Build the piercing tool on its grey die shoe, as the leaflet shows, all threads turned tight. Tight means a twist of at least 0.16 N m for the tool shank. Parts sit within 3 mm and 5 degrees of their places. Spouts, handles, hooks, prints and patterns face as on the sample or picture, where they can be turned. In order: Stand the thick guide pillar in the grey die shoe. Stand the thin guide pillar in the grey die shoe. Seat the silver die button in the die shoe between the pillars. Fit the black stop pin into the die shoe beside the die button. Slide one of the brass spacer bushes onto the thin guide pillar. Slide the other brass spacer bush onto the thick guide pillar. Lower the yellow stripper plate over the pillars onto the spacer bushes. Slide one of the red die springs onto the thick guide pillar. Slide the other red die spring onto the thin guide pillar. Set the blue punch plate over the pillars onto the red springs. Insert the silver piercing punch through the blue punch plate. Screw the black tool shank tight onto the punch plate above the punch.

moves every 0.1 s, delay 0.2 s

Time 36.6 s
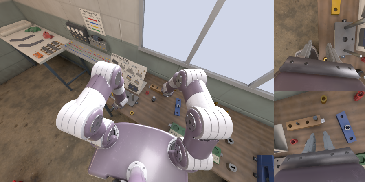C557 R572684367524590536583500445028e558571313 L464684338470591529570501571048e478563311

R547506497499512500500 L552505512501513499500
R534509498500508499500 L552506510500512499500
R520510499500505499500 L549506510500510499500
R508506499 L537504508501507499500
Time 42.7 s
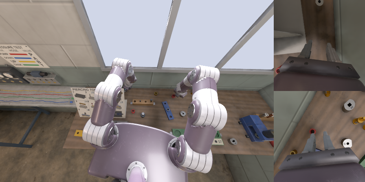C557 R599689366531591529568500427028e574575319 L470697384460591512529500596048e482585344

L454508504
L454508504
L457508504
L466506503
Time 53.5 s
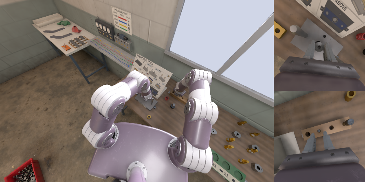C557 R602699375531591529568500427028e576586325 L528701367511591541596500473031e502585321

hold
L499499499
hold
L499502500501500500500
L499506500502500499500
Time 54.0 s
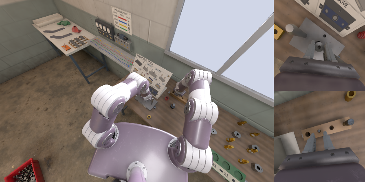C557 R602699375531591529568500427028e575586325 L527703367512591540596500471031e501588320

L499509500
L499509500
L499510499
L499511499
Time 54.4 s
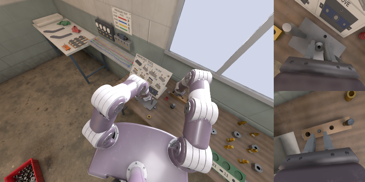C557 R602699375531591529568500427028e576586325 L527705368513590542596500472031e501591319

L499510499
hold
L499507498
hold
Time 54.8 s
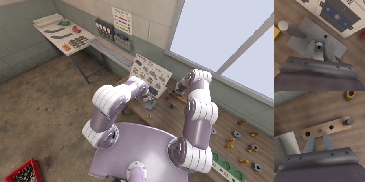C557 R602699375531591529568500427028e576586326 L528708369513590543596500472032e501594321

L499506498
L499503499
L499499499499500500510
L499499499499500500509
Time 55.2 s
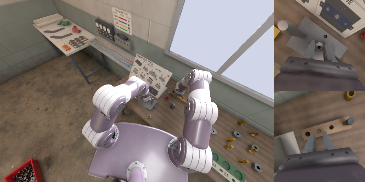C557 R602699375531591529568500427028e576586326 L528708369513589543596500472031e501594320

hold
hold
L499497498
L500493499
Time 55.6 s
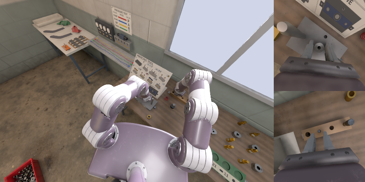C557 R602699375531591529568500427028e575586325 L527708368512590542596500472040e501593320

L500489501
L500487501
L499488500
L499492500
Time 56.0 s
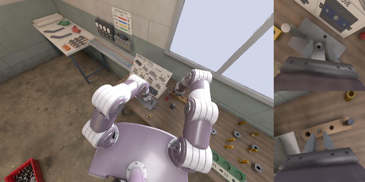C557 R602699375531591529568500427028e576586325 L528705368513590542596500472040e501591320

hold
hold
hold
L499499499500500500460
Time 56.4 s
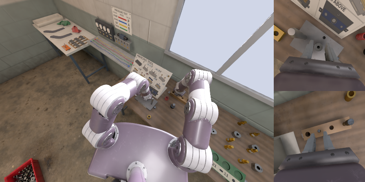C557 R602699375531591529568500427028e576586325 L528702369513590542596500472040e501587320

hold
hold
hold
L499500499
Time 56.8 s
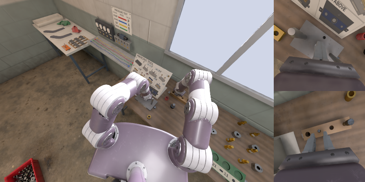C557 R602699375531591529568500427028e576586325 L528702368512590542596500472000e501587320

L499504499
L499509499
L499512499
L499512499
L499515499
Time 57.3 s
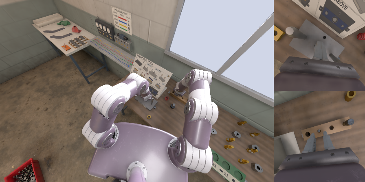C557 R602699375531591529568500427028e576586325 L528704369512590542596500472000e501590320

L499517500
L499516500
L499515500
L499514500
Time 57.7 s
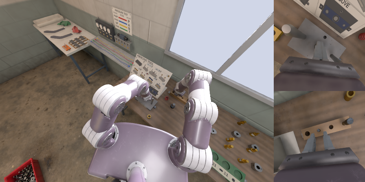C557 R602699376531591529568500427028e576586327 L528706370513590542596500472000e502592322

L499514500
hold
hold
R503505505 L499509500
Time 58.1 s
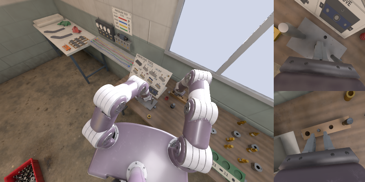C556 R603699376531590529568500427028e576586327 L528707370513589543596500472000e502594322

R506510508 L499502500
R509514509 L499496500
R509514508 L499491500
R505510504 L499491498
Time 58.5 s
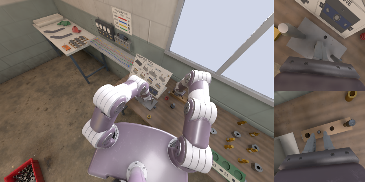C557 R604701377531591529568500427028e577589327 L528707369512590542596500472000e501593321

R502506500
R500503500
hold
hold
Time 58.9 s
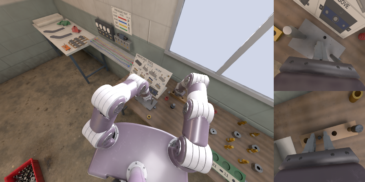C557 R606706379531591529568500427028e578595327 L528705368512590542596500472000e501590320

R499499499500500500472
hold
hold
hold
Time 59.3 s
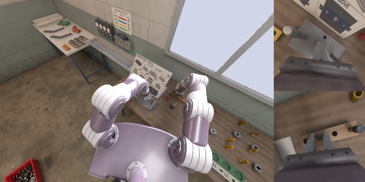C557 R606707379531591529568500427017e578595327 L528705368512590542596500472000e501590320

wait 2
R499492499 L493495497500499500510
R499484498 L485490494500497500517
R499474497 L474484489500494500500
R497465498 L465478485500491500514
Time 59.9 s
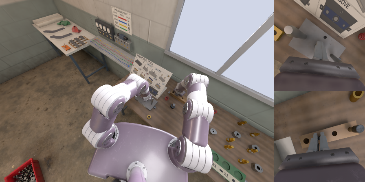C557 R606706379531591529568500427010e578594327 L527704368512590542596500472003e500589319

R485460497500501500500 L461475483500489500500
R472461497499502501500 L459475482500489500513
R459470496499501501500 L458475483499488501500
R450481496499498500500 L458475483499487501506
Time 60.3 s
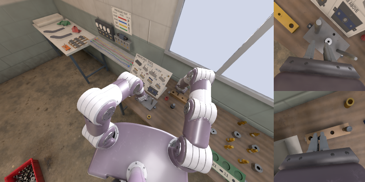C557 R604692379531590529568500426010e576582325 L513695363507590543599499484031e492580314

R446490497499497500500 L459475483499486501500
R445494497500497501500 L459475483499486501500
R445497497500496501500 L460475483500485501500
R444499497500496500500e481500500 L462476483500485501500e485474491
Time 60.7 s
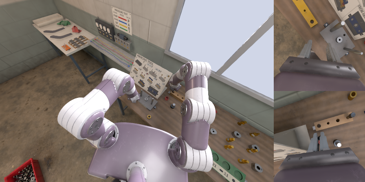C557 R585683378530591528569500427010e563572324 L496684356499590543600499503050e483568307

R445501496500496500500e466501499 L471482487499489501500e490480497
R445503497500496500500e480501499 L481488491499492501500e495486501
R446509498500496500500e466510500 L491494495e499493504
R449517498500496500500 Le501499502
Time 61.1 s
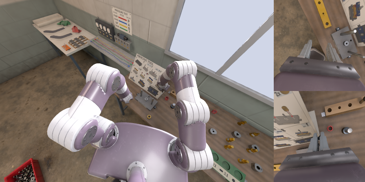C557 R561682377529591530573500431010e548571323 L481675350491590542597499522050e476558302

R457526498
R467533498501500500500
R481530498501501500500 L500499499
R493523499501502501500
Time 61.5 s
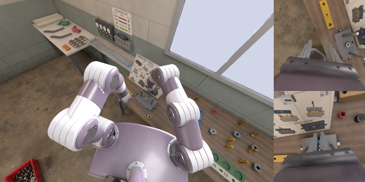C557 R539690376528591531576499435010e534578323 L479673349489591541597500526050e476556302

R499512499
hold
R501499499
hold
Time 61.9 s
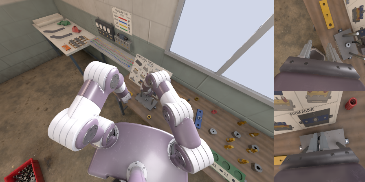C557 R534700376528591531575500433010e530588325 L478673349489591541597500526050e476556302

hold
R500499499
L501499499
L502499499
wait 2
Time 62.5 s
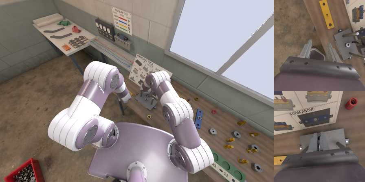C557 R534701376528591532575500433010e530588325 L478673349489591541597500526050e476556302

hold
R502503498501500499500
R503506498501500498500
R502508498
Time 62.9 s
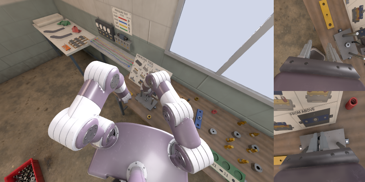C557 R534701376528591532575500433010e530588325 L479673349489591541597500526050e476556302

R501510498
R500510499
R501510498
R501510498
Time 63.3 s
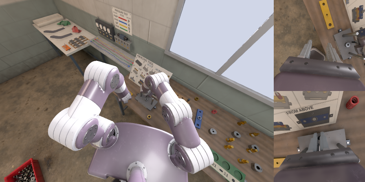C557 R534704376530590533574500433011e529592325 L479673349489591541597500526050e476556303

hold
hold
hold
R501503498
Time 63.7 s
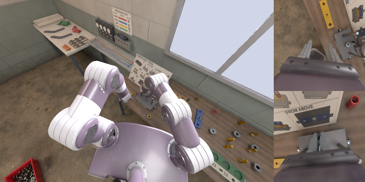C557 R534705377530589533575500433011e529593326 L479673349489590541597500526050e476556303

R501500498499500501510
R501499498499500501509
hold
R500498498
R500497498
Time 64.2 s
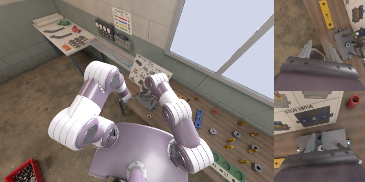C557 R534705376529590532575500433020e529592325 L479673349489591541597500526050e476556302

R501492500
R502487501
R502484501
R502485500
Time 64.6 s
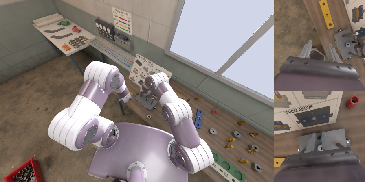C557 R534704376529590532575500433020e529591325 L479673349489591541597500526050e476556303

R502490499
hold
hold
hold
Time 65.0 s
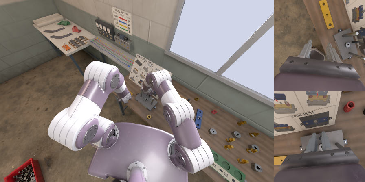C557 R535698376529590532575500433020e530586324 L479673349489591541597500526050e476556302

hold
hold
R501499499
R502499499
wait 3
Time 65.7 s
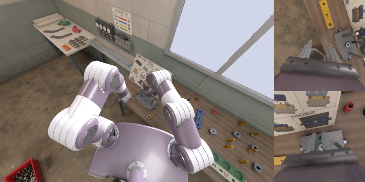C557 R535698376529590532575500433020e530586324 L479673349489591541597500526050e476556302

R500499499501500500480
hold
R500499498500500500500
hold
R501502499
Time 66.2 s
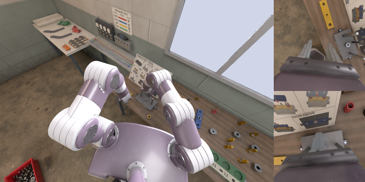C557 R535698376529590533575500433000e530586324 L479673349489591541597500526050e476556302

R501508499
R501511499
R500512499
R501514498
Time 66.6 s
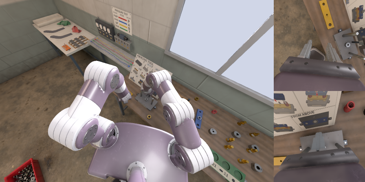C557 R535699376529590532575500433000e530587325 L479673349489591541597500526050e476556303

R502517498
R502516499
R502515499
R502514498 L501500501
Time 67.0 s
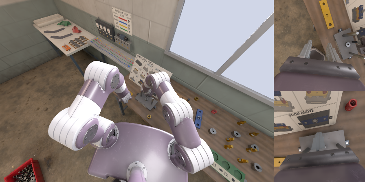C556 R535702378529590533575500433000e530591326 L479673349489590541597500526050e476556304

R501515498
R501516498
hold
hold
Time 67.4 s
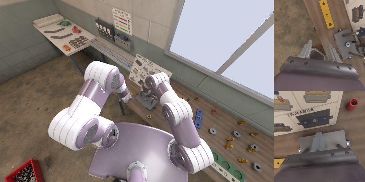C556 R535703378530589534575500433000e530592327 L479673350489590541597500526050e476556304

L499500500e500499499
L498500497e500498499
L499500498e499499499
Re501512501 Le500499500
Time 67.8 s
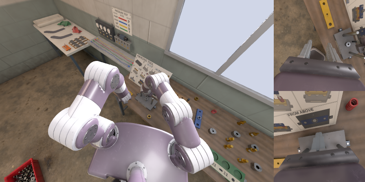C556 R535703378530589534574500433000e530592327 L478673349489590541597500526050e476556304

hold
hold
hold
hold
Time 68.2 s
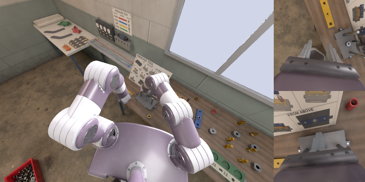C556 R535703378530589534575500433000e530592327 L478673348489590541597500526050e476556304

L500501503
L500501504
L501501504
hold
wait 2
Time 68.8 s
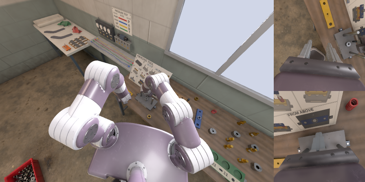C556 R535703378530589534575500433000e530592327 L478674349489590541597500526050e476556305

R502513499
R502509499 L501501502
R501500499 L507505499500502500500
R503489498499500500510 L516510493500506500500e508508500
R510472499500499500508 L527516486501511500500e515514499
R520461497500499501510 L536522480501515500500
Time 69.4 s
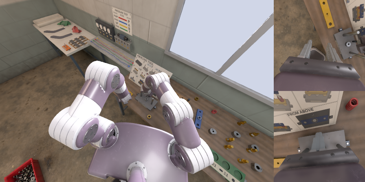C557 R535703376530590533575500433000e530591325 L480675348489591541597500525050e477557303

R534466494500501501500 L542525478501517499500
R545477495500504500506 L543527478501518499500e526525496
R551488495500505500500e517491501 L544528478501519499500e527526495
R553495495499505500507e516496503 L544528479500518499500e526527492
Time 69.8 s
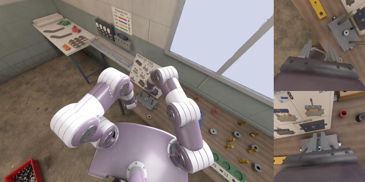C557 R541691376529590533575500434013e537578323 L492682342496590543600501508050e485564301

R552498495500505500500e517497503 L543527479500518499500e529526493
R552500495500506500507e517499503 L542527478500518499500e530526493
R552503494500506501500e517501503 L542526478501516499500e527527490
R552504494501505501506e518503503 L539525479500515498500e522527488
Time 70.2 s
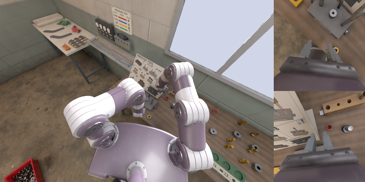C557 R563686375531590530570500429026e550573324 L510694333508590544598501481050e499576299

R553505494501505500500e519503502 L531520483500512498500e515521491
R551506495500505500507 L520512489500508499500
R551506496500504500500 L510506494
R550505496501504499504
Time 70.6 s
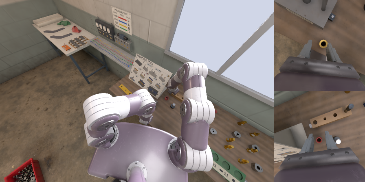C557 R588688373534590528563500422039e565574325 L528707323519589541591501458050e509587295

R551504496501504498500
R550505495501504498500
R550506495501504499500
R550507496501503499500
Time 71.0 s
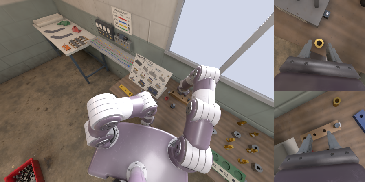C557 R611691371536590526558500419050e580579323 L531709322521589541589500454050e510589294

R549510497500503498500
R548514497
R543520497501501498500
R536525498
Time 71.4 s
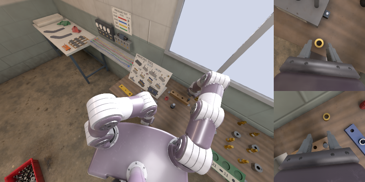C557 R631695370537589525554501416050e593587321 L531709322521589541589500454050e510589294

R522524500501499499500
R509518501501498499500
R502509501
hold
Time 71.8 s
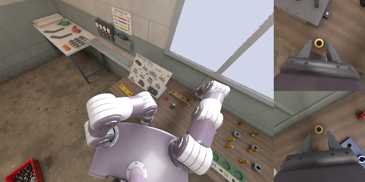C557 R649706369539589525553500415050e601601318 L531709322521589541589500454050e509589294

R498499500500500499500
hold
hold
hold
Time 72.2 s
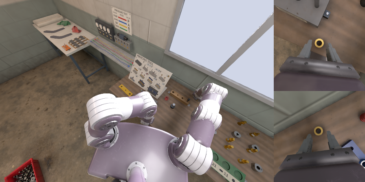C557 R651708369540588525554500416050e602604318 L531709322521589541589500454050e510589294

hold
R498498499 L499499499
R497498500 L498498497
R497498500
R498498499
hold
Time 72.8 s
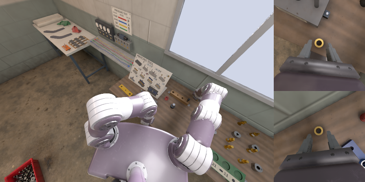C557 R650709369540588525554500416050e602604318 L531708321521589541589500454050e510588294

hold
L499505501
L500510502
L500514503
L500515503
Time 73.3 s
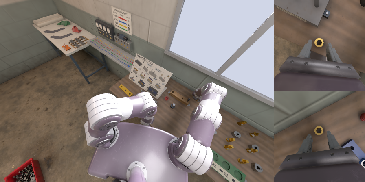C557 R650708369540588525554500416050e602604318 L531709321521589541589500454050e510589294

L500511501
L500506500
L499503499
hold
